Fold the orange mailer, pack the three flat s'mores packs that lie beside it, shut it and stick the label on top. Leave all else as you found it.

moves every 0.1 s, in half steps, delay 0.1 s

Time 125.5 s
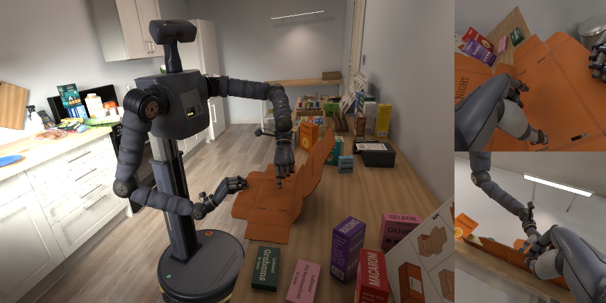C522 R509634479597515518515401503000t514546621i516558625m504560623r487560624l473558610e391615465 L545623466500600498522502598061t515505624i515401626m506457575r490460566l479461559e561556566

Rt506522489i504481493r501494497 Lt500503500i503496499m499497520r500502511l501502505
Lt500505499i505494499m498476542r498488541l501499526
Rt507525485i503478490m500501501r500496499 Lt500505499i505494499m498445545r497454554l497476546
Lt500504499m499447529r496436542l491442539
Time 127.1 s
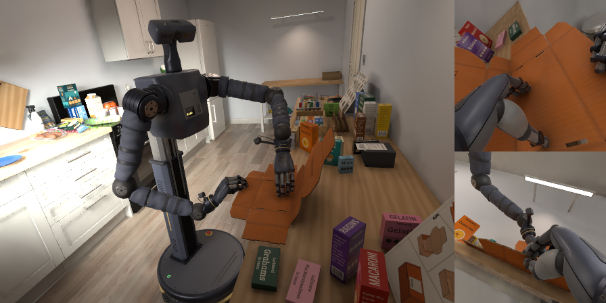C522 R509634479597515521515401503000t515544622i519558626m504560623r487558623l473558610e392614463 L545631465500600497518503598094t514510624i521401626m505399625r487400622l472399604e559560565

R504474495501490503500t501501499i499502500m500502501r500502500l500502500 Lt501481503i500506501
R508460493504494506500t501500499i499504500m500504500r500504500l500504500
R514450489505498509500t501488500i500510500m500511500r500511499l500511500 Lt501483503m499503501
R519444487502502510500t501493500i502504500m500503500r500505499l500506500 Li500503500
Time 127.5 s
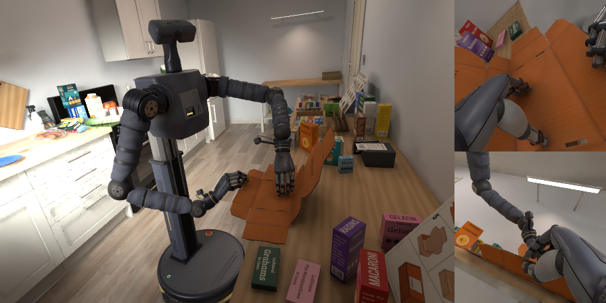C522 R509628479594519528518402503014t515534624i517562626m504565625r487563623l473562610e390612457 L545631465500600497518503598091t514508624i520405627m505399625r487400622l472400605e559560565

R530444487501508512500t501489500i503508500m500507501r500508499l500509500 Lt501484502
R540450485503514512500t500494499m500502500l500506500
R551460486502522514500m500502500r500504500 Lt501485503
R559472485501526516500t497503499i501500500m500498500r500499500l500500499 Lt501486502i500502500
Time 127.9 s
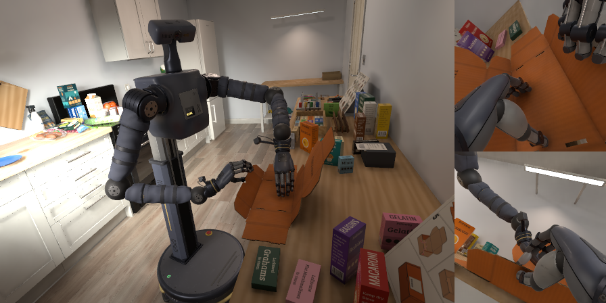C522 R515616476594526522527404500041t518516624i520571626m504572625r487572622l473573610e388611457 L545631465500600497518502598092t514508624i520405626m505399625r487400622l472401605e559560565

R565488484500528515500t496506500 Lt501488502i500501500m499502500
R567504483498528514500t497501500i501495500m500496500r500495500l500498500 Lt501489502
R560520484498526514500t498505500i500497499m500499499r500496500l499497500 Lt502490502i501500500
R551530486499522513500t498510499i500495499m500498499r500495500l500495500 Lt502492502i501499500
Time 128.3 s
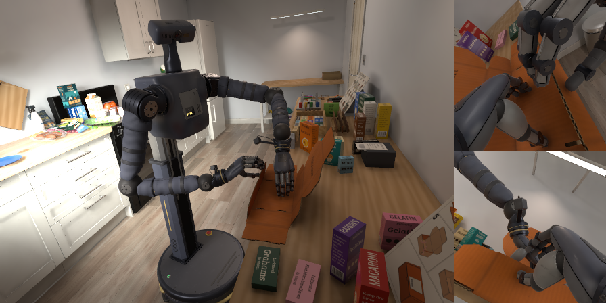C522 R528614473593537503537407494036t517518624i521569626m504569625r487569622l473572609e394617470 L545631465500600498518502598092t513508624i520405626m504399625r487400622l472401605e559560565

R536528488500514509500t499511499i500496499m500498499l500496500 Lt501493502m500501501
R526522492499506506500t498510499i500496499 Lt501494501i500498500
R516514494t499508499i500496499m500497500 Lt501495501
Rt499507499i500495499m500496500 Lt501494501
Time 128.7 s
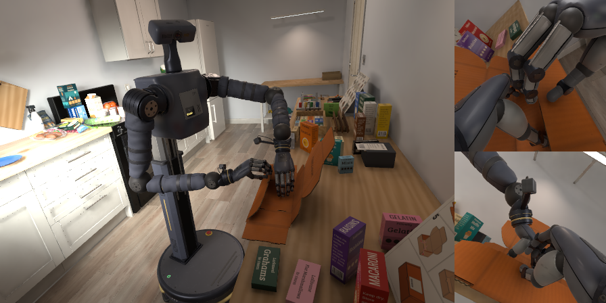C522 R533618471591542496542409491022t517529623i521564624m504567624r487565622l473567609e401619480 L545631465500600498517502598092t514508624i521404626m504399625r487400622l472401605e559560564

Rt500506499i500495500m500496500
R505506498t499503500i500497500r500495500l500494500
Rt499497501i500501501m500500501 Lt501494502
Rt498495502i500506501m500502501r500501500l500501500 Li500499500
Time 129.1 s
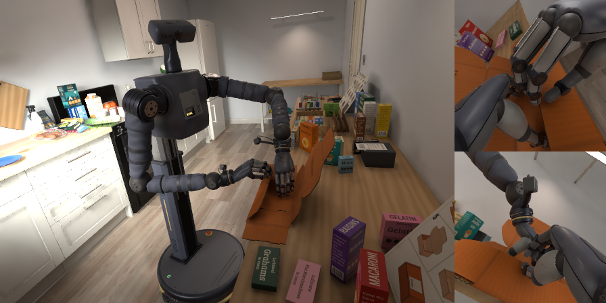C522 R533619471590543495542410491012t517534622i521559624m504563624r487563622l473564609e401619480 L545631465500600497517502598093t514509623i521403626m505400625r487400622l472401605e559560565

Rt498494503 Lt501495501
Rt498493502i500504501 Lt501492501i500501500
Rt498493502 Lt501489502i500503500m499501501
Rt498493501
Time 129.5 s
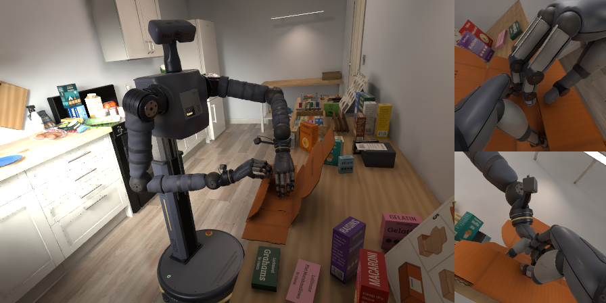C522 R534618471591542495542409491018t516532624i521565625m504565625r487565622l473567609e402619480 L545631465500600497517502598093t514509623i521403626m505400625r487400622l472401605e559560564

Rt498492501 Lt501491502i500501500
Lt501492502i500499500
Lt501493502m500501501
Rt498493501 Lt501494502i500498500
Lt501494501
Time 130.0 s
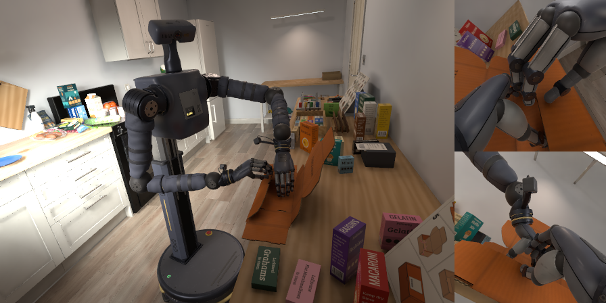C522 R534618471591542495542409491020t515530624i521565625m504565625r487565622l473567609e402619480 L545631465500600497518502598092t514509624i521403626m504399625r487400622l472401605e559560565

Rt498493501 Lt501493501i501500500
Lt501490502i500502501m500502501
R503508497t498491501i500502500m500502500r500502500l500502500 Li500502500
R496502498501496498500t498490501 Lt501491502m499501501
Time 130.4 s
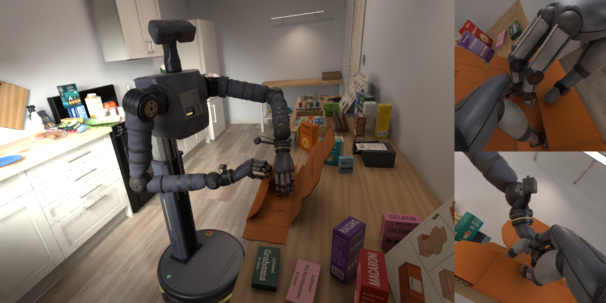C522 R534618471591542495542409491021t515529624i521565625m504565625r487565622l473567609e402619480 L545631465500600497517502598093t514509623i521403626m505399625r487400622l472401605e559560565

R484494501500492496500t498488501i500504500m500504500r500504500l500504500 Li500501500
R469486506500486491500t499488501i500504500m500505500r500504500l500505500
R454484510501480487500t499490500i500504500r500504500 Lt501492502
R444496512503472484500t500493500i500503500m500503500r500503500l500503500 Li500499500
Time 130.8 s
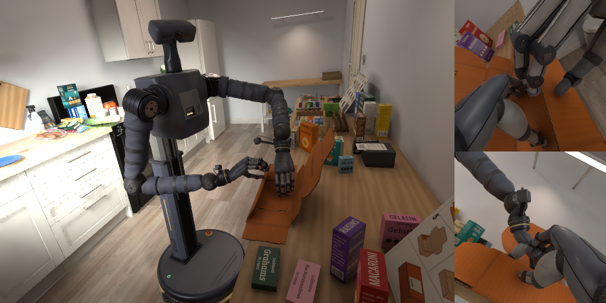C522 R528615473593537502537407494036t514518625i521569625m504570625r487570622l473572609e397618475 L545631465500600497518502598092t514509624i521404626m504399625r487400622l472401605e559560565

R441508513503470484500t500497499
R455514508501476487500t501503500 Li500500499
R473514505502484492500t501507500 Lt501490502i500501500
R490508502500492496500t501507500
